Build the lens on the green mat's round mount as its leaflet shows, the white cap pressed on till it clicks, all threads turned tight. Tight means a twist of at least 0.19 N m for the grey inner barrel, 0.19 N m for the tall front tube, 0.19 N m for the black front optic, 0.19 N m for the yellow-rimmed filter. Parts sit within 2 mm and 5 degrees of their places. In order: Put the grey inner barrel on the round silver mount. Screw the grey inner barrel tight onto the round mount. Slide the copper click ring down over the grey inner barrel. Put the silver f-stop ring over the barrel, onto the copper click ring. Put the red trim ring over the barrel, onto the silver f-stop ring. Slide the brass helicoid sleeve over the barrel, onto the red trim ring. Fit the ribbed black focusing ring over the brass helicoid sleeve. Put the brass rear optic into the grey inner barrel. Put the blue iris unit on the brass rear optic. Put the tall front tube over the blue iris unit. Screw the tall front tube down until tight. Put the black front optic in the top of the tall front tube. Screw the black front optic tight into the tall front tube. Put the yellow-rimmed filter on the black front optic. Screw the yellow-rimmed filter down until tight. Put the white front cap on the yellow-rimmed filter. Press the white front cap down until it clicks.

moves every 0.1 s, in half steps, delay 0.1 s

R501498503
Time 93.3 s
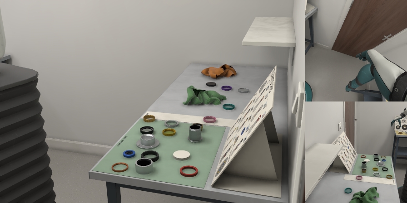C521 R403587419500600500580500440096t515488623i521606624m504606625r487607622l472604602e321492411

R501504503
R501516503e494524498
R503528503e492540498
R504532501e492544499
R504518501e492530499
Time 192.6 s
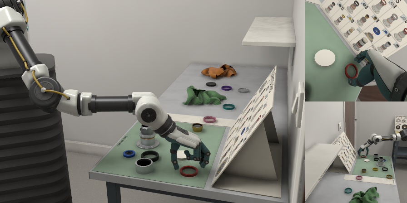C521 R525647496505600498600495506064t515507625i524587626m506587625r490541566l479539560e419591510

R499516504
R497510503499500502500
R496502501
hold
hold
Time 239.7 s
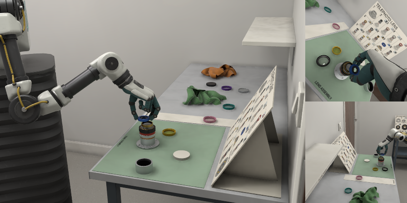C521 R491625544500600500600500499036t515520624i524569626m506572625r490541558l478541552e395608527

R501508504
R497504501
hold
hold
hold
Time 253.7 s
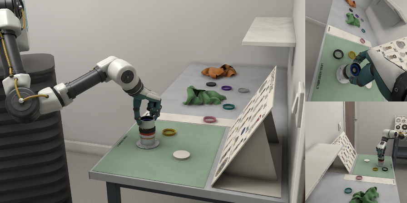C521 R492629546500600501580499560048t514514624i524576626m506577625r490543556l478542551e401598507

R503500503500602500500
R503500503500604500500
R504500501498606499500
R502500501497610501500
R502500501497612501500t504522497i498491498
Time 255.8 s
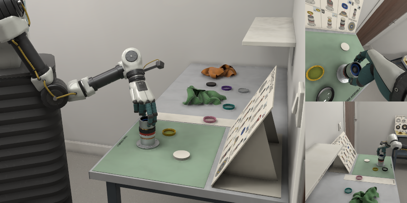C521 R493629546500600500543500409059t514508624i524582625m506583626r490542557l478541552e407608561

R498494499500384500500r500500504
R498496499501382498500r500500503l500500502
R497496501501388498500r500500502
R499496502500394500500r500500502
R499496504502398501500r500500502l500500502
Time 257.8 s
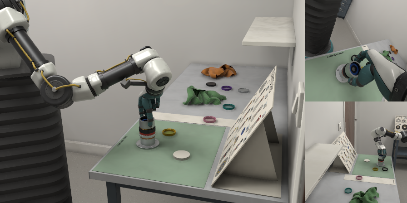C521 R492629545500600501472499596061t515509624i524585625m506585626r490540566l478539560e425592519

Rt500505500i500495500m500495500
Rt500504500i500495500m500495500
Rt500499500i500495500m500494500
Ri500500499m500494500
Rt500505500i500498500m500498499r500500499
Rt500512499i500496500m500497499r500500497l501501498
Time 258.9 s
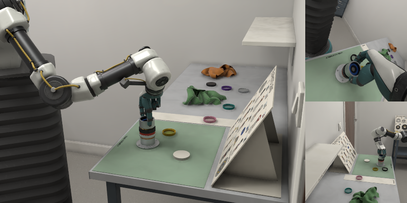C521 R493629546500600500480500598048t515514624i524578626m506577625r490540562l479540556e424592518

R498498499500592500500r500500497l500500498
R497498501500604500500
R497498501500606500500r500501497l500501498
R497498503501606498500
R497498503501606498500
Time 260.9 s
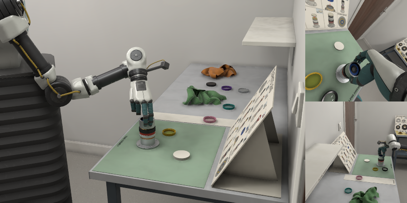C521 R492629545501600500514500401048t514514624i524578626m506577625r490543556l478542551e412605563

Rt504512499i499495499m500495499
R503496505499498502500t501503500i500498500m500499500
R503496505499492502500t499499500i500501500m500501500
R503498505500484500500t499497500i500503500m500504500
R501498504500458500500t500495500i500506500m500506500r500499500
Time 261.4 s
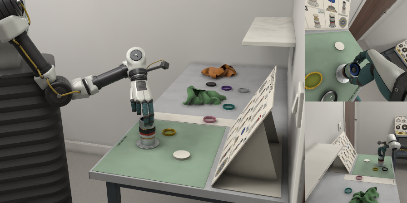C521 R492629545500600500518500402051t514512625i524579626m506579626r490543556l478542551e412605563

R497498503501430503500t501494500i500507500m501507500r500500502l500500503
R496496501499406502500t501497500i500504500m501504500r501497504l501498505
R496496501500390500500t501500500r500498506l501497505
R497496501501382498500r500499503l501498504
R497496501501382498500r500500502l500500503
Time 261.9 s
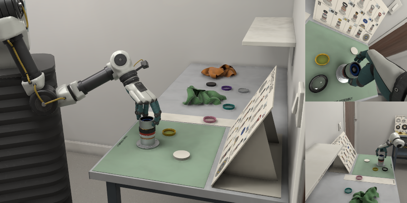C521 R492629546499600500581501441062t514508625i524585626m506585626r490540561l478539556e400610554

R499498502500390500500r500500502l500500502
R499498502500396500500
R499498504502398501500r500500502l501500501
R497496503502396501500r500500502l501500501
R497496501502398501500r500500502
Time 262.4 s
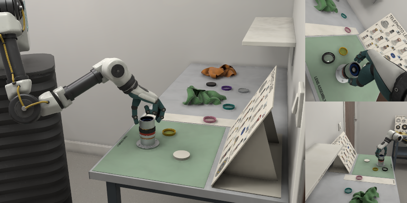C521 R492629546500600499594500534062t515508625i524585626m507585626r490540564l479539559e396606522

R500498500502398501500r500500502
R502498501501396503500
R502496501501394503500
R500494500501390503500
R499494502502398501500
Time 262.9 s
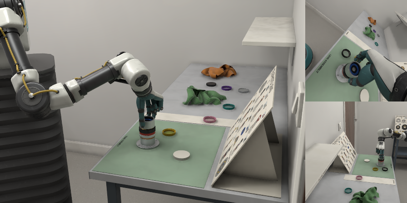C521 R492629545500600499527501596062t515508625i524585626m507585626r490540566l479539559e410594507

R499496502502410501500
R497496501501438503500
R497494501499472502500
hold
hold
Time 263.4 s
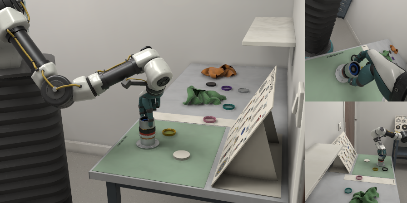C521 R493629546500600500472500596062t515508625i524585626m507585626r490540566l479539559e425592519

hold
hold
Rt500505500i500496500m500495500
hold
Ri500496500m500495500
Rt500504500i500495500m500495500
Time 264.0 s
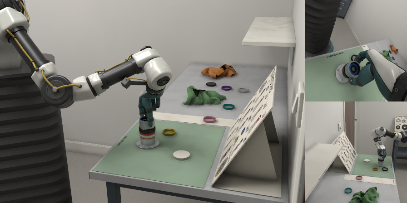C521 R493629546500600500472500596055t515511625i524582626m507582626r490540566l479539559e425592519

Rt500504500i500495500m500494500
Rt500499500i500500499m500499500
R497498501t501505500i500498500m500498499r500500499
Rt501511498i499496499m500495498r500500497l500500498
R497498501500506500500t501515498i499493500m500493498
R497496501500526500500r500500497l501500497
R497496501500552500500t501515498i500492499m499492498r500500497
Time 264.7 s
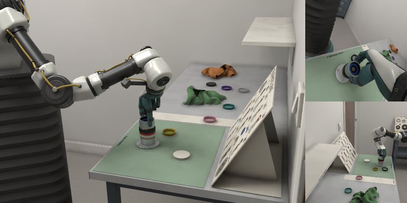C521 R493629546500600500474500596049t515514624i523579625m507578625r490540564l479539558e425592519

R497498501498580499500r500500497l501501498
R497498501498600499500r500500497l500500498
R497496501501606498500r500500497l500500498
R497496501501606498500
R497498503501604498500t503515498r500501497l500501498
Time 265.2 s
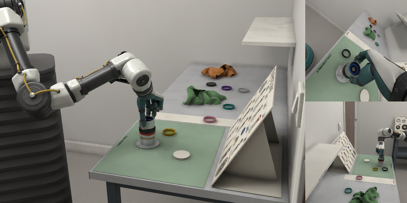C521 R493629545499600500544501590049t514514624i524578625m506578625r490540560l479540554e408594506

R499498504500606500500
R499496504498606499500
R499496504498604499500r499501499l500501499
R501498504498602499500
R501498504498606499500
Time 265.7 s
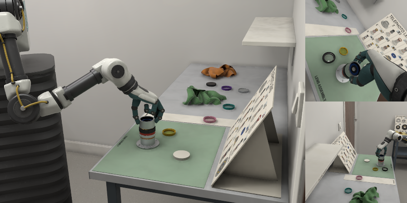C521 R492629545500600501598500517049t514514624i524578625m506578625r490541557l478541552e395607523

R501498504497608501500i498493499m501493499r500502499l500501499
R501498504499610502500
R501498504499610502500
R501498504497610501500
R501496504497602501500
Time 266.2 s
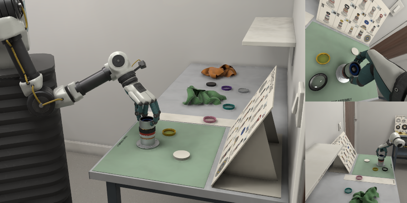C521 R492629545500600501570501429049t514514624i523578625m506577625r490543556l478542551e400610554

R501496504497586501500
R501496504499558502500
R501496504499526502500t505516498
hold
hold
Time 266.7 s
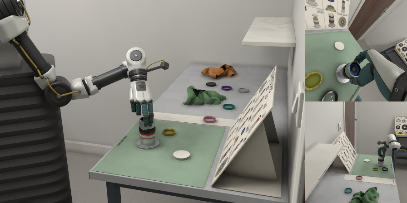C521 R492629545501600500515500401049t513514624i523578625m506577625r490543556l478542551e412605563

Rt504511499i500496500m500495499
Rt501503500i500499500m500499500
R503496505499494502500t499499500i500501500m500501500
R503496505499482502500t499497500i500503500m500503500
R501498504502458501500t500495500i500505500m500506500
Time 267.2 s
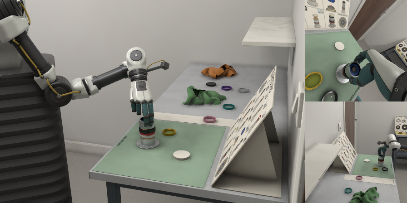C521 R492629545500600499517499402052t513512624i523579625m506579626r490543556l478542551e412605563

R497498503502432501500t501495500i500506500m500507500r500499502l500500503
R496496501500406500500t502497500i500504500r500498506l501498505
R496496501500388500500t502500500m500502500r500498504l501497506
R497496501500380500500r500498506l500499503
R499496502500384500500m500499500r500499505l500500502
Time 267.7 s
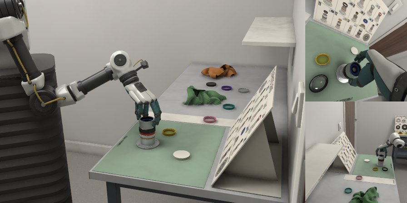C521 R492629546499600500581501441062t514508624i523585625m506586626r490541561l478540556e400610554

R499498502501390498500l500500502
R499498502501394498500
R497496501502398501500r500500501
R497496501501398503500l501500501
R499498502502400501500
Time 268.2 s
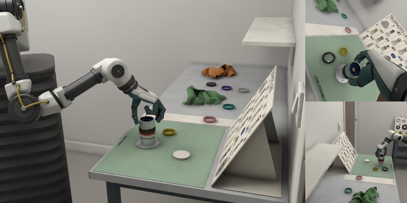C521 R492629545500600499594500534061t515508624i523585625m506585626r490540566l478540558e396606521

R499498502502398501500
R499496502502396501500l500499501
R500496500502392501500
R502496501501390503500
R501494503501398503500
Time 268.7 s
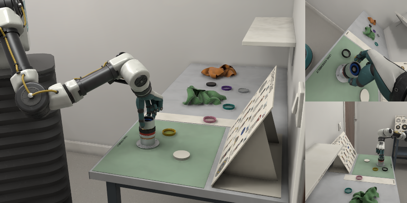C521 R492629545501600499527500596061t515508624i523585625m506585626r490540566l479539560e409594507

R499494502502410501500
R497494501500438500500
R497494501499472502500
hold
R496496499500500500500
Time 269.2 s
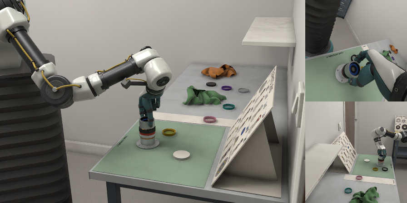C521 R493629546500600500472500596061t515508624i523585625m506585626r490540566l479539560e425592519

hold
Rt500502500i500498500m500499500
Rt500506500i500495500m500495500
Ri500495500
Rt500505500i500495500m500495500
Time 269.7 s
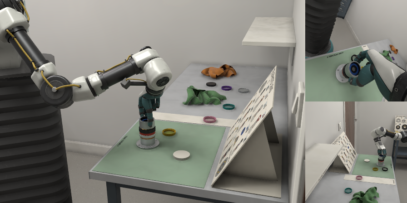C521 R492629546500600500472500596055t515512624i523582625m506582626r490540566l479539560e425592519

Rt500499500i500495500m500495500
Rt500499500i501500500m500495500
Rt500501500m500499500
Rt501508500i500497500m500497499r500500499l500500499
Rt501513499i499494500m500495498r500500497l501500497
Rt501515498i499493499m500493498
Ri499493499m500493498r500500497l501501497
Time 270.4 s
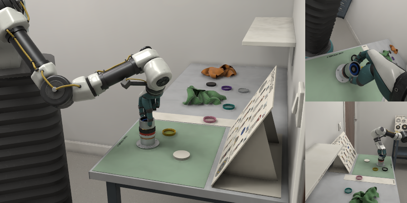C521 R492629546500600500472500596049t515514624i524579625m506578625r490540564l479539558e425592519

R497498501500516500500t501515498i499492499m500491498r500500497l501501497
R497498501500540500500t501514498
R497498501498568499500r500500497l500500498
R497498501498592499500r500500497l500500498
R497498501500604500500
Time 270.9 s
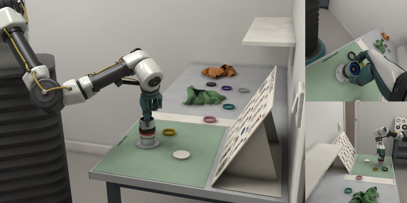C521 R493629546500600499507501600049t515514624i524578625m506578625r490540560l479540554e418593513

R497498501501606498500r500501498l500501498
R499498502501606498500
R499498504500606500500
R499498504500604500500t501515498r499501499l500501499
R499498504498604499500
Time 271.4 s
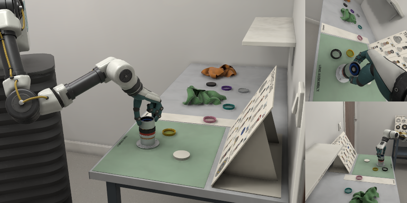C521 R492629545499600501586500552049t514514624i524578625m506577625r490541558l479541552e400599509

R499498504498602499500
R499498504498604499500r500501499
R499498502497604501500
R501498504497608501500
R501498504497612501500t503516498r500501499
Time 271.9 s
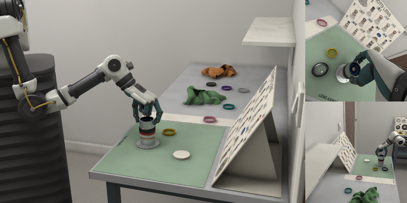C521 R492629545500600501592500461049t513514624i524578625m506577625r490542556l478542551e395611541

R501498504499610502500
R501498504499606502500
R501498504497594501500
R501496504497574501500t505516498
R501496504499540502500
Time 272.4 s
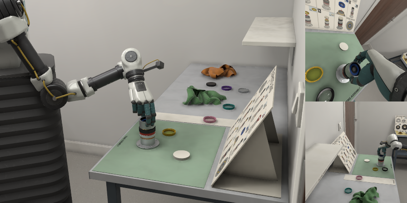C521 R492629545501600500526500403048t513514624i524578625m506577625r490543556l478542551e408607561

R501496504499514502500
hold
hold
Rt503511499i500495499m500495499
R501498504502498501500t501503500i500499500m500498500
R501498504502492501500t500499500i500501500m500501500
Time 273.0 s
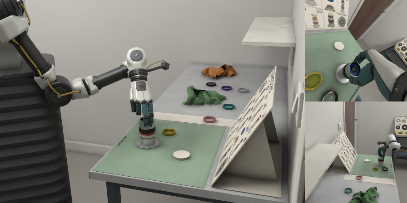C521 R492629545500600500514499401049t514514624i524578625m506577625r490543556l478542551e412605563

R501498503499484502500t500497500i500503500m500503500
R501498504499458502500t500495500i500505500m500506500r500500501
R499498504499430502500t501495500i500506500m500507500r500497503l500499504
R497496501500404500500t501497500m500504500r500498506l500499503
R496496501500388500500r500499504l501498506
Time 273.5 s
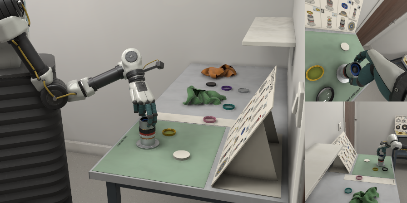C521 R493629546500600500542500409059t513509624i524583625m506584625r490542557l478541552e407608560

R496496501500384500500t501501500r500500506l501499504
R497496501500384500500l500500503
R499496502501390498500r500500504l500500502
R499498502503394499500
R499498504502396501500
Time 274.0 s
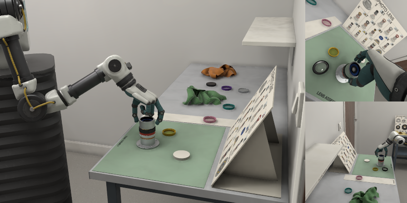C521 R492629545500600499599500488062t515508624i524585625m506585625r490540565l478540558e395610536

R499496504501398503500l500500501
R499496502502398501500
R499496502502398501500
R500496500502396501500
R500496500501394503500
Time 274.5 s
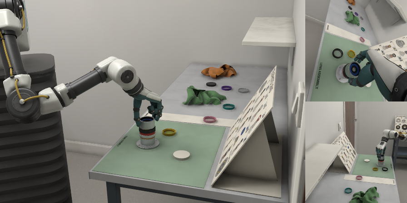C521 R492629546500600499569501573061t515508624i524585625m506585625r490540566l478539560e402597507

R500496500501390503500
R499496502502398501500
R499494504502410501500
R497494503501440503500
R497494501499472502500
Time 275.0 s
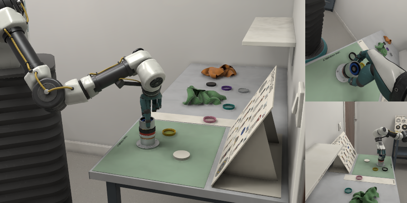C521 R492629546501600500484500599061t515508624i524585625m506585625r490540566l478539560e422593516

hold
hold
R497496501500500500500
hold
Rt500505500i500495500m500495500
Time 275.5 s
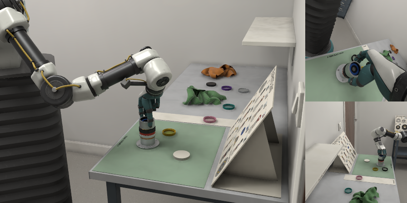C521 R492629545500600500472500596061t515508624i524585625m506585625r490540566l478539560e425592519

hold
Rt500505500i500495500m500495500
Rt500504500i500495500m500495500
Rt500499500i500495500m500495500
Rt500499500i500499500m501500500
Rt501506500i500498500m500498499l501500499
Rt501513499i499496500m500496499r500500497l501500498
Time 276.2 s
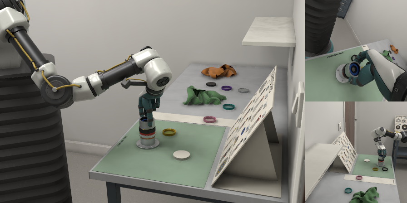C521 R492629546500600500472500596052t515511624i524579625m506579626r490540566l478539560e425592519

R498498499500506500500t501516498i499494499m500493498l501500497
R499498502500526500500i499493499r500500497
R497498501498552499500t501515498i499491499m500492498r500500497l500500498
R497498501498580499500r500500497l500500498
R497498501501600498500l500500498
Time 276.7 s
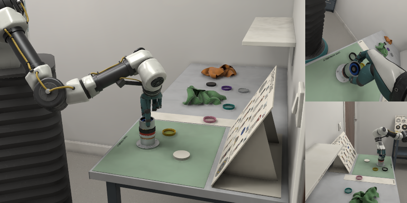C521 R492629546500600499498501600049t515514624i524579625m506578625r490540562l479540556e421593515

R497498501501608498500i499492499r500500497l501501498
R497498501501606498500
R499498504500606500500r500501497l500501498
R499498504500604500500
R499498504498604499500
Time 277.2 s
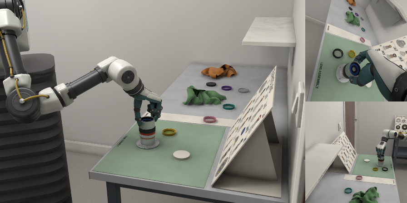C521 R492629545499600500580500560049t514514624i524578625m506578625r490541558l479541553e401598508

R499498504498604499500t503515498r499501499l500501498
R501498503498602499500
R501498503498604499500
R499498504497608501500t503516498m500493499r500501499
R499498504497610501500
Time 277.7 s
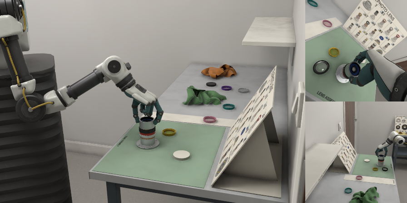C521 R492629545501600501596500471049t514514624i524578625m506577625r490542557l478542551e395611538

R501498504499612502500
R501498504499612502500
R501498504497602501500
R501496504497584501500
R501496504499556502500
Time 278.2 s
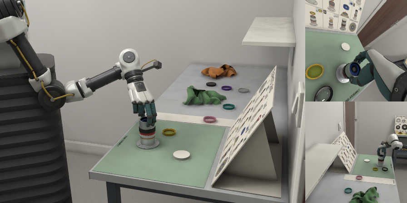C521 R492629545501600500532500405049t513514624i524578625m506578625r490542556l478542551e407608560

R501496504499526502500t505516498r500501500
hold
hold
Rt505515498i499493499
Rt502507500i500497500m500497500
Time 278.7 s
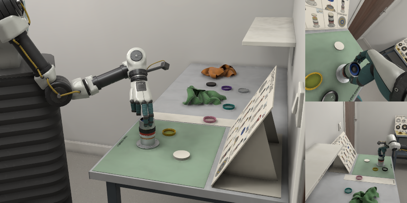C521 R492629545501600500514500401049t514514624i524578625m506578625r490543556l478542551e412605563

Rt499500500i500501500m500501500
R501496504501492503500t500498500i500502500m500502500
R501498504501482503500t500496500i500504500m500504500
R499498502500458500500t501494500i500506500m500506500r500498502l500499502
R497498501500432500500t501496500i500505500m500506500r500498504l500499503
R496496501500406500500t501499500m500503500r500498507l501497504
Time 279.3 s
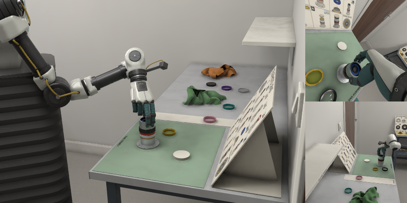C521 R493629546500600500529500404058t514510624i524582625m506582626r490543556l478542551e410606562

R496496501500390500500l501498505
R497496501500382500500l500500503
R499496502501382498500r500500502l500500503
R499496502501388498500r500500502
R497498503500394500500r500500502
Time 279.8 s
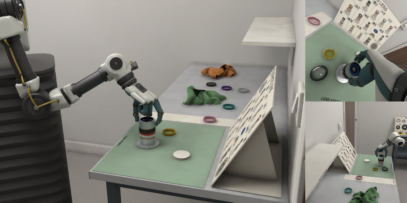C521 R493629545500600500595500469062t514508624i524585625m506585626r490541564l478540557e396611542

R497498503502398501500r500500502l500500502
R499498502502400501500
R499496502502400501500
R499496502502396501500
R500496500501396503500
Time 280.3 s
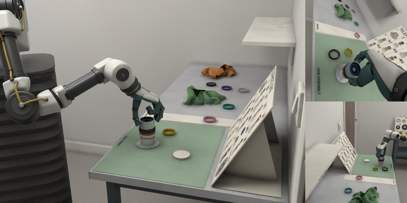C521 R492629546500600499581500559062t515508624i524585625m506585626r490541566l478539560e399600510

R500496500501394503500
R502496501502392501500
R501496503502398501500
R499494502501412503500
R497494501501438503500
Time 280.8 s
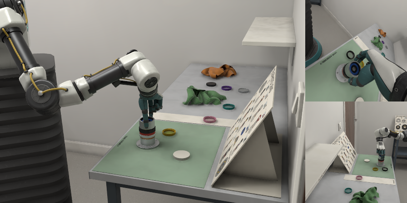C521 R493630546501600500499500600062t515508624i524585625m506585626r490541566l478539560e418593513

R497496501500472500500
hold
hold
hold
hold
